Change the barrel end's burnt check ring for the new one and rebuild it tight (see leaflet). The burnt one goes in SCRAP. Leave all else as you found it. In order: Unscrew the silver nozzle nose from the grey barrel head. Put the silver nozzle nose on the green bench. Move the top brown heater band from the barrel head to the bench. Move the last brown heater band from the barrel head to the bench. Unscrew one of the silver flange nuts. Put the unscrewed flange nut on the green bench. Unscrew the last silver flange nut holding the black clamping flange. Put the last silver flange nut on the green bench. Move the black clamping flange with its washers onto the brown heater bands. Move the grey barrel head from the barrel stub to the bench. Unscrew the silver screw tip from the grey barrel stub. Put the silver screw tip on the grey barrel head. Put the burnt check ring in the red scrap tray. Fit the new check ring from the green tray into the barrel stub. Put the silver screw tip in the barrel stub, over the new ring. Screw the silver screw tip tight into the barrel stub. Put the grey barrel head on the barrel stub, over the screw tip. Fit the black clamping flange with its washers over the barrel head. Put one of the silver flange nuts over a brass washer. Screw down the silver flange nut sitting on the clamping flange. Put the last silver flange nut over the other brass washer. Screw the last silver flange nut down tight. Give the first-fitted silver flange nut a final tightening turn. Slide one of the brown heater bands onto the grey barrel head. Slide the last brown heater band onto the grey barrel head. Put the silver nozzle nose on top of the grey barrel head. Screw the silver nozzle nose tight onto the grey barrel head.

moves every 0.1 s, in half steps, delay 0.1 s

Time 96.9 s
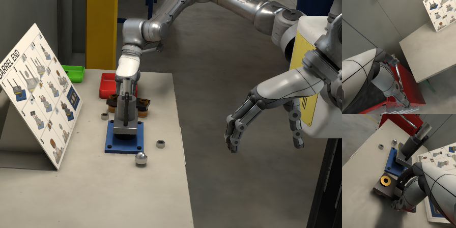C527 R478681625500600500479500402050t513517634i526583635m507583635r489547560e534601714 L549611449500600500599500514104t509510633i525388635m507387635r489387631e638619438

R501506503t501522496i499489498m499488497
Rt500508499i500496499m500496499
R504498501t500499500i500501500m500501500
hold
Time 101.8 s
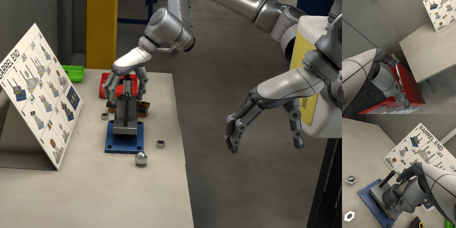C527 R479658582500600501408500461063t512511634i526591635m507591636r489544571e517587679 L549611449500600500599500514104t509510633i525388635m507387635r489387631e638619438

R504502501t501505500i500495500m500495500
R503504503m500495500
R501504503t501505500i500495500m500495500
Rt501504500i500495500m500494500
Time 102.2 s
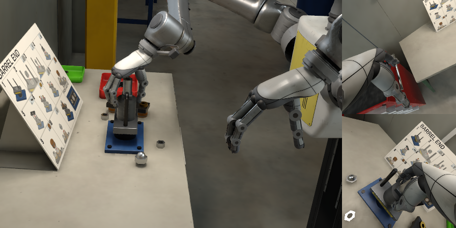C527 R479659582500600500408500461053t513516634i526586635m507586636r489544571e517588679 L549611449500600500599500514104t509510633i525388635m507387635r489387631e638619438

Rt501504501i500495500m500494500
Rt500499500i500495500m500494500
Ri500495500m500499500
Rt500501500i500499500m500498499
Rt501514499i499495499m500493498r500500499
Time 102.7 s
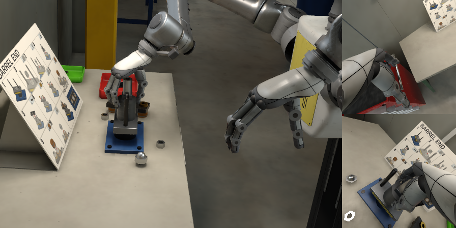C527 R479659582500600500408500461048t513516634i526580636m507581636r489544571e517588679 L549611449500600500599500514104t509510633i525388635m507387635r489387631e638619438

Rt502526495i498489497m499488496r500500497
Rt503533492i498484497m499484495
Rt502531492i498484497m499484495r500500497
Rt502531492i498483497m499482495r500500497
Rt502531492r500500497
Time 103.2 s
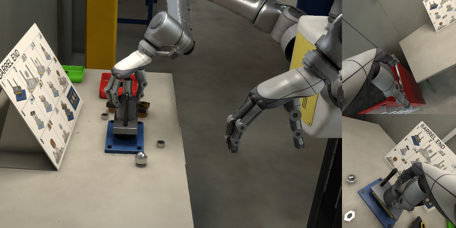C527 R479659582500600500408500461044t513520634i525579635m507580635r489544568e517588679 L549611449500600500599500514104t509510633i525388635m507387635r489387631e638619438

Rt502532492i499484496r500500497
Rt502532491r500501497
R503494503t502532491m500484494r500501497
R503480503t502532491r500501497
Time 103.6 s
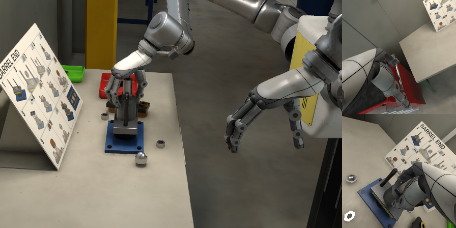C527 R479659582500600500408500461044t513519634i526579635m506580636r489544564e517588679 L549611449500600500599500514104t509510633i525388635m507387635r489387631e638619438

R501462503t502532491m500483494
R502444501t502532491r500501498
R504430500t502532491
R504430501t502532491r499502499e514460497
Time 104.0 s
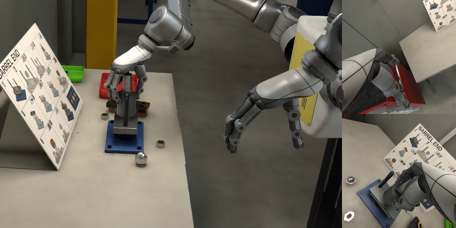C527 R479653582500600500408500461044t513519634i526579635m507580636r489545561e519583680 L549611449500600500599500514104t509510633i525388635m507387635r489387631e638619438

R501432503t502532491e515462499
R501422498t502532491e517458494
R500408494t502532491e518452488
R501398477t502532491e515448472
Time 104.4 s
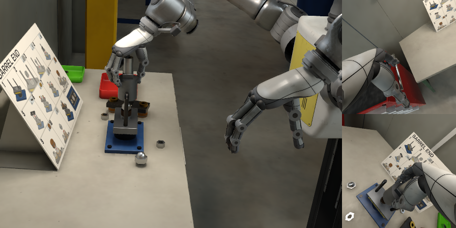C527 R479638582500600500408500461044t513519634i526579635m507580636r488547560e523574679 L549611449500600500599500514104t509510633i525388635m507387635r489387631e638619438

R497404458t502532491e507454454
R493440435t501532491e493474431
R489482418t501532491e481494416
R487528413t501532491e473518410
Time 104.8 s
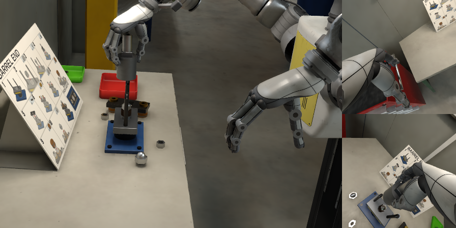C527 R478624571500600500408501461044t513519634i526579635m507580636r488547560e522568667 L550611449500600500599500514104t509510633i525388635m507387635r489387631e638619438

R488556416t501532491e469534413
R490578427t501532491e468548421
R492584437t501532491e472554429
R495594447t501532491e475562439
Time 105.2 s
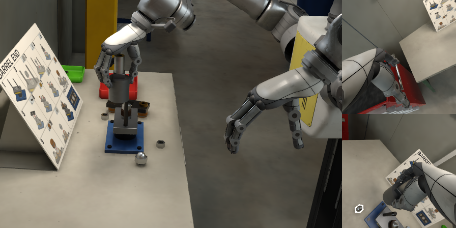C527 R474638554501600501408501461044t513519634i526579635m507580636r488547560e516577650 L549611449500600500599500514104t509510633i525388635m507387635r489387631e638619438

R495596453t501532491e477566444
R497602464t501532491e479570453
R498600473t501532491e483570461
R499588485t501532491e487564473
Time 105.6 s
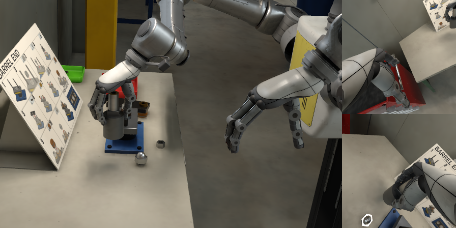C527 R473660544501600501408501461044t513519634i526579635m507580636r488547560e512591640 L549611449500600500599500514104t509510633i525388635m507387635r489387631e638619438

R502566494t501532491e489554483
R504538501t501532491e494534493
R503516503t501532491e498516495
Rt501532491e500504496
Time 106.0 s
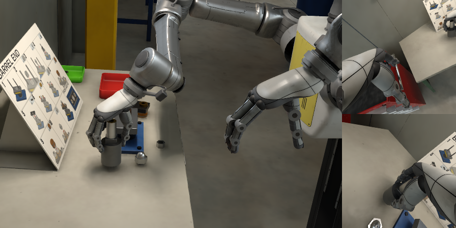C527 R473673542500600501408500461044t513519634i526579635m507580636r488547560e510598638 L549611449500600500599500514104t509510633i525388635m507387635r489387631e638619438

Rt501532491
Rt501532491
Rt501532491
R503494503t501532491
R503502503t501532491
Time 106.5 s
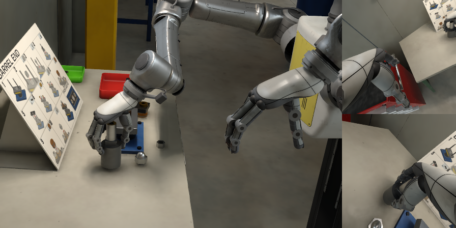C527 R472674542500600500408500461044t513519634i526579635m507580636r488547560e510599638 L549611449500600500599500514104t509510633i525388635m507387635r489387631e638619438

R504508501t501532491
R504506501t501532491
R501504503t500524494i498488497m499487496
Rt500508499i499496499m500496499
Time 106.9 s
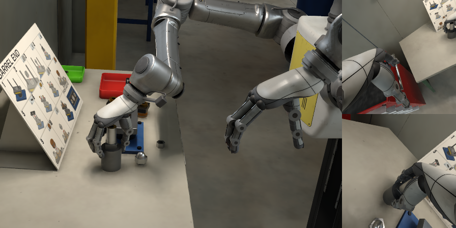C527 R473677542500600500408500461044t513519634i526579635m507580636r488547560e510601638 L549611449500600500599500514104t509510633i525388635m507387635r489387631e638619438

R503498503t500501500i500501500m500501500
Rt500499500
Ri500501500m500501500
Ri500501500m500501500
Rt500498500i500503500m500503500
Rt499495500i500507500m500506500r500498503
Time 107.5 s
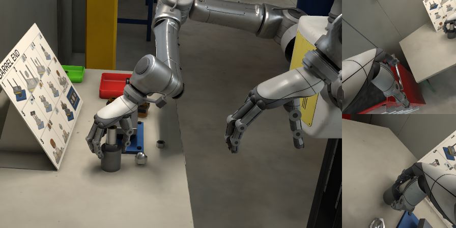C527 R473677542500600500408500461049t513517634i526582635m507583636r488547560e510601638 L549611449500600500599500514104t509510633i525388635m507387635r489387631e638619438

Rt499492500i500509500m500508500r500499505
Rt499495500i499507500r500499506
Rr501499506
Rm499501500r501499505
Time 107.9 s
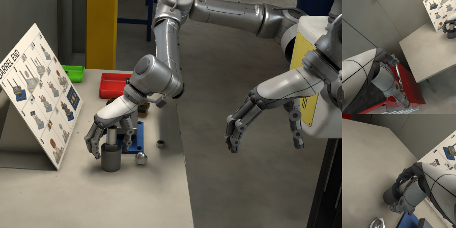C527 R473677542500600500408500461064t512510634i526590635m508590636r489545566e510601638 L549611449500600500599500514104t509510633i525388635m507387635r489387631e638619438

Rt500501500r501498504
Rr500499503
hold
hold
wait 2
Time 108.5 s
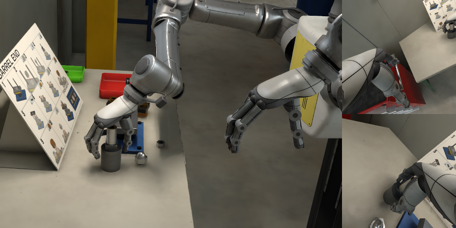C527 R473677542500600500408500461063t512511634i525591635m507591636r489544571e510601638 L549611449500600500599500514104t509510633i525388635m507387635r489387631e638619438

R501474503e503482497
R501448503e506464500
R502424501e510452502
R504414501e512448502
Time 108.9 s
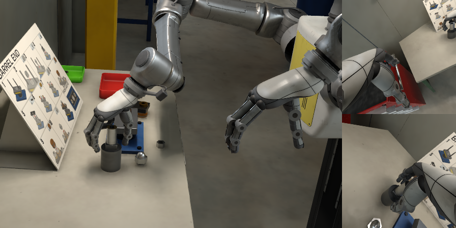C527 R473668542500600500408500461063t512511634i525591635m507591636r489544571e511594639 L549611449500600500599500514104t509510633i525388635m507387635r489387631e638619438

R503422503e512454502
R501438503500500500500e509466499
R501466503
hold
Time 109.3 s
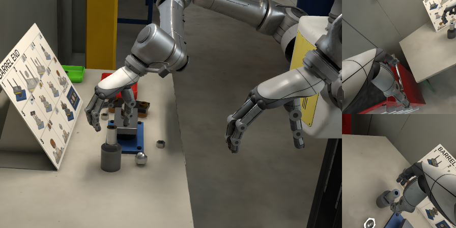C527 R473655542500600500408500461063t512511634i525591635m507591636r489544571e513586640 L549611449500600500599500514104t509510633i525388635m507387635r489387631e638619438

hold
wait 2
Rt500498500i499503500m500495498
R501498503t498491501i496510501m499479488
Rt497484500i493517500m499460466
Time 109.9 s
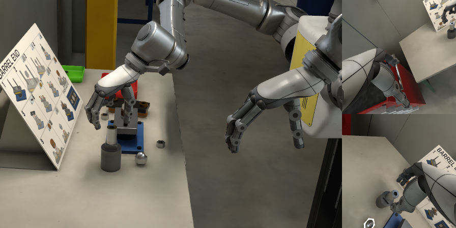C527 R473655542500600500408500461064t512508634i524595636m506583632r489544571e513586640 L549611449500600500599500514104t509510633i525388635m507387635r489387631e638619438

Rt497482499i493517499m500464456
Ri495511498m501479459
Rt499494499
hold
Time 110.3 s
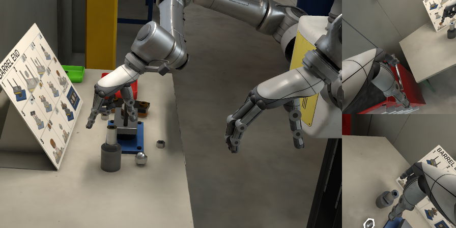C527 R473655542500600500408500461072t509491633i517612634m506547583r489544571e513586640 L549611449500600500599500514104t509510633i525388635m507387635r489387631e638619438

Rm500500497
R502496505t500503501i499498501
R506490524500496500500t501507501i499495501
R510484547500494500500t502510501i500492501
R512480580500492500500t502511500i500491501
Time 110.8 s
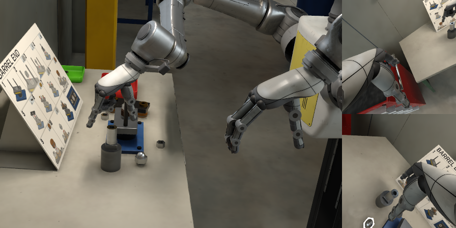C527 R473654545500600500409500459066t509495634i516608635m506547580r489544571e513585645 L549611449500600500599500514104t509510633i525388635m507387635r489387631e638619438

R516480603500488500500t501509500i500490500e510482602
R518484614500486500500t502509500i500490500e517482616
R520486615501486498500t502509500i500490500e522488614
R518490603501488498500t502510500i500490500e525494602
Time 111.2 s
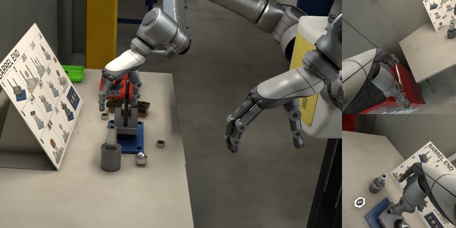C527 R476651566499600500413499451048t511507634i516595636m506547580r489544571e516582669 L549610449500600500599500514104t509510633i525388635m507387635r489387631e638619438

R515496589501490498500t502509500i500489500e527496586
R510502562501492498500t502509500i500489500
R507504537t501509500i500489500
R504502517501498498500t501507500i500494500
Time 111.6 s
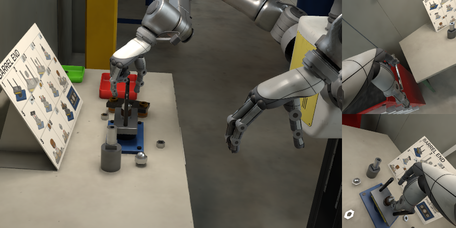C527 R479650582499600500416499446030t513518634i516582636m506547580r489544571e520582683 L549611449500600500599500514104t509510633i525388635m507387635r489387631e638619438

R502500507t501507500i500494500
Rt499501499i500494499
Rt501511497i502483496m500500497r500500498
R501500503t500501500i500499500m500501500r500499500
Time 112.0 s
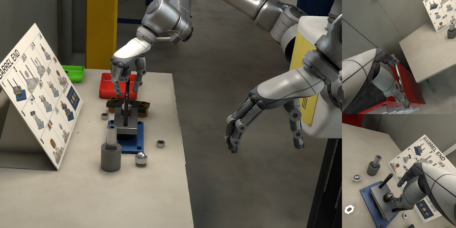C527 R479651583500600500416500445019t514525634i517574635m506547580r489544571e521582683 L549611449500600500599500514104t509510633i525388635m507387635r489387631e638619438

R501512503t500503500i500498500
R501528503t501511498i501492498m500500499r500500498
R501544503t500499501i499504501m500500501r500500501
R501550503i499506501
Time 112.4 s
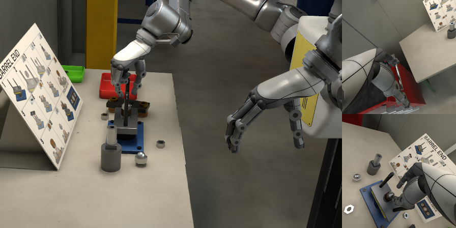C527 R479655583500600500416500445006t516534633i518565634m507547579r489543570e519586683 L549611449500600500599500514104t509510633i525388635m507387635r489387631e638619438

R501536503r500500502
R501516503t500500501i499499500
R504506501t501506500i500495500
R504504501t501507500
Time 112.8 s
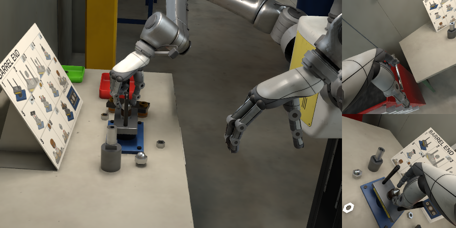C527 R479662583500600500416500445015t515529635i516572635m507547580r489543571e518590683 L549611449500600500599500514104t509510633i525388635m507387635r489387631e638619438

Rt501507500i500495500
Rt500501500i500495500
Rt501508498i501492498m500500499r500500499
Rt502522492i503479492m500500497r500500497
R501500503t504535485i506468485
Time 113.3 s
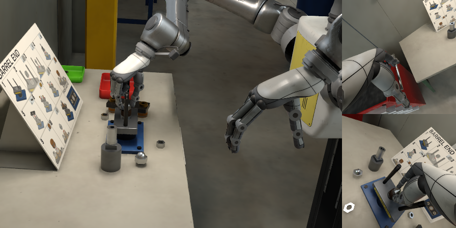C527 R479662583500600500416500445008t516533635i517568636m507547580r489543571e518590683 L549611449500600500599500514104t509510633i525388635m507387635r489387631e638619438

Rt505537483i507466483m500500497r500500497
Rt505538483i507465483m500500497r500500497
Rt504537483m500500497r500500497
Rt504537483m500500497r500500497
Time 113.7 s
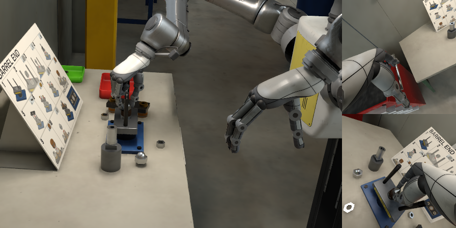C527 R479662583500600500416500445006t516535634i517567635m507548576r489543566e518590683 L549611449500600500599500514104t509510633i525388635m507387635r489387631e638619438

Rt504537483m500500497r500501497
Rt504537483m500500497r500501497
Rt504537483m500500497r500501497
Rt504537483m500500497
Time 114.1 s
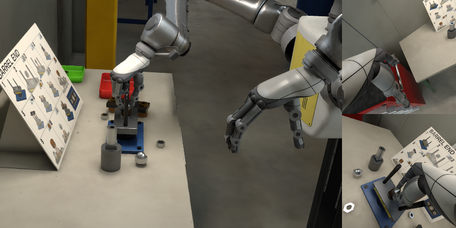C527 R479662583500600500416500445006t516535634i517567635m507548572r489544563e518590683 L549611449500600500599500514104t509510633i525388635m507387635r489387631e638619438

Rt504537483m500500497r500501498
R501498503500496500500t504537483m500500497
R501498503500478500500t504537483m500501497r500502499e504494506
R501498503500460500500t504537483
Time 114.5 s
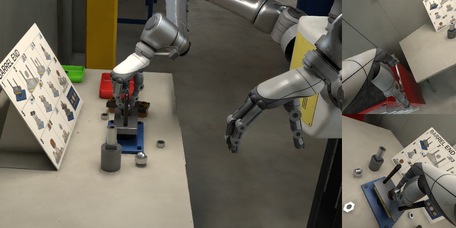C527 R479662583500600500420500440006t516535634i517567635m507548568r489546561e518590684 L549611449500600500599500514104t509510633i525388635m507387635r489387631e638619438

R501498503500450500500t504537483
R501498503500446500500t504537482i507465482
R501498503500446500500t504537483e506476496
R502498501500450500500t502528488i505472488
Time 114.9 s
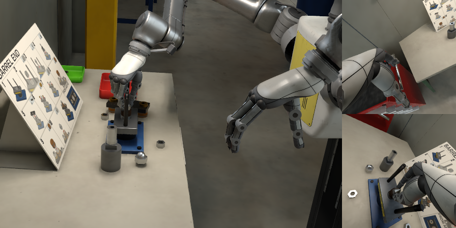C527 R479662583500600501447501415006t516535634i517567635m507549567r489547561e520586685 L549611449500600500599500514104t509510633i525388635m507387635r489387631e638619438

R502498501498466499500t501510497i502490497
R502498501498484499500t500499500i499500500
R502498501500494500500i499501500
Ri499501500
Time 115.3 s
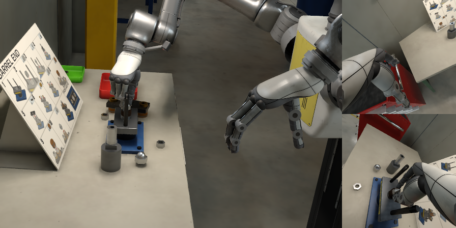C527 R479662583500600500462500408010t516533634i517569636m507549567r489547561e520585684 L549611449500600500599500514104t509510633i525388635m507387635r489387631e638619438

Rt500500499i499501500
Rt500498500i499503500
Rt499494499i499507499m500498503r500499503
Rt499493500i500506500m500500505r500499506
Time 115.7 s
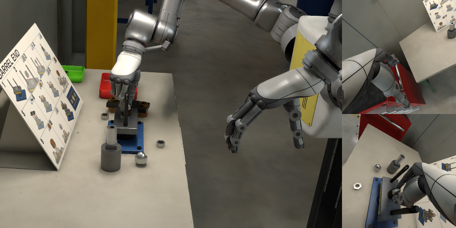C527 R479662583500600500462500408014t515530634i516572635m507549568r489546561e520585684 L549611449500600500599500514104t509510633i525388635m507387635r489387631e638619438

Rt499496500i500503500m500500507
R503498503500506500500m500499508r500499506
R503500503500530500500r500498505
R500500504500552500500t500501500m500499504r500498504
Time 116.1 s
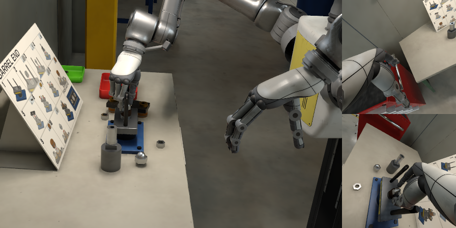C527 R479662583500600501454501411019t515526634i516575635m507547577r489544569e520585685 L549611449500600500599500514104t509510633i525388635m507387635r489387631e638619438

R490498513499554502500m500500502
R482498523497544501500m500500502r500500501
R495500528497524501500
R517500522500508500500
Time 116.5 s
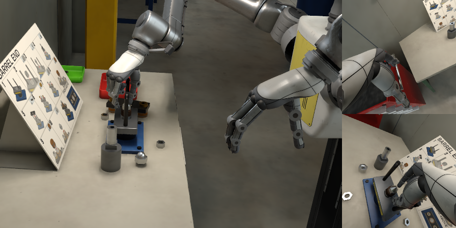C527 R477662587500600500429500430018t515527634i516575635m507546579r489544571e521588687 L549611449500600500599500514104t509510633i525388635m507387635r489387631e638619438

R539498494m500501501e498496493
R548498461e487496467
R521500446e480500452
R482498457i501493499e481502454
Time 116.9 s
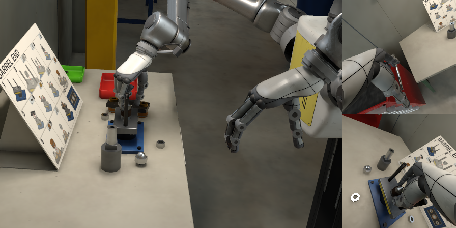C527 R483662581500600500428500430019t515527634i516576636m507547580r489544571e519587683 L549611449500600500599500514104t509510633i525388635m507387635r489387631e638619438

R453496499e493500484
R451498539i500499500e506500517
R481498559e516500541
R521500547t501506499e518500541
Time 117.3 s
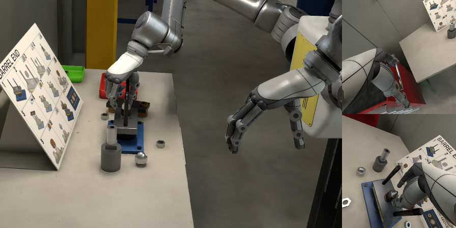C527 R475662585501600500428500430019t514525634i516575635m507547580r489544571e520587685 L549611449500600500599500514104t509510633i525388635m507387635r489387631e638619438

R550498504t500502500e506500513
R552498465e489502479
R521498446e479502453
R482498457i502493499e481502454
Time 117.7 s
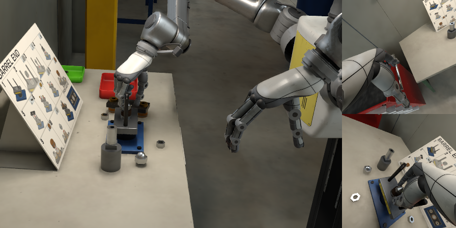C527 R483662581500600500428500430018t515527634i516576636m507547580r489544571e519587683 L549611449500600500599500514104t509510633i525388635m507387635r489387631e638619438

R453498499i501498500e493502484
R451498539e506500517
R481498561e516500541
R522500547t501506499i499500500e518500541
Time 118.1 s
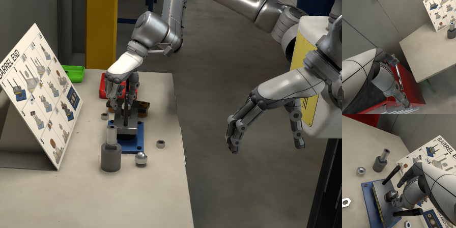C527 R475662585500600500428500430019t514526635i517574636m507547580r489544571e520587685 L549611449500600500599500514104t509510633i525388635m507387635r489387631e638619438

R550498504e505502515
R551496464e489502479
R522498444t500499500e479502453
R482498457t500499500i502494499e481502454
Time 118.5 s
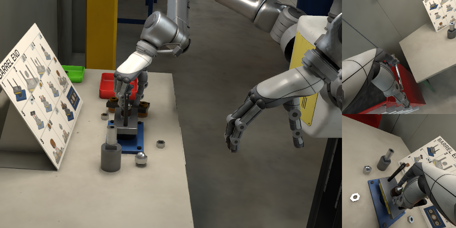C527 R483662581500600500428500430018t515527634i516576636m507547580r489544571e519587683 L549611449500600500599500514104t509510633i525388635m507387635r489387631e638619438

R453498499e493500484
R451498539i500499500e506500517
R481498559e516500541
R522500547t501507499i499500500e518500541
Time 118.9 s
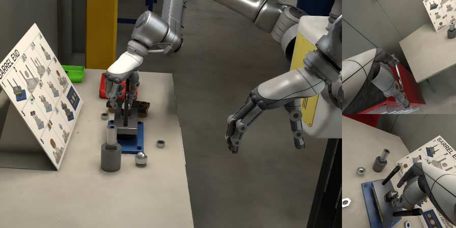C527 R475662585500600500428500430019t514525634i516574636m507547580r489544571e520587685 L549611449500600500599500514104t509510633i525388635m507387635r489387631e638619438

R550498504t500502500e506500513
R552498465e489502479
R521498446e479502453
R482498457i502493499e481502454
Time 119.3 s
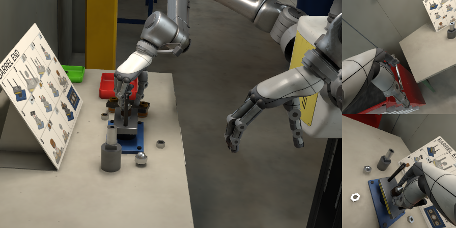C527 R483662581500600500428500430018t515527634i516576636m507547580r489544571e519587683 L549611449500600500599500514104t509510633i525388635m507387635r489387631e638619438

R453498499i501498500e494500483
R451498539e506500517
R481498559e516498541
R522500547t501506499
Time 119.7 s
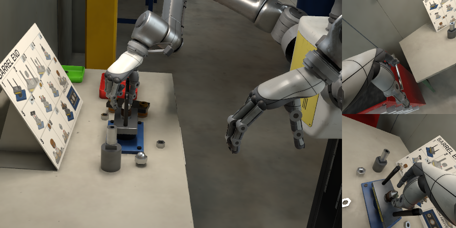C527 R475662585500600500428500430019t514525634i517574636m507547580r489544571e520586685 L549610449500600500599500514104t509510633i525388635m507387635r489387631e638619438

R550498504
R552496465
R522500444
R482500457t500499500i501493499
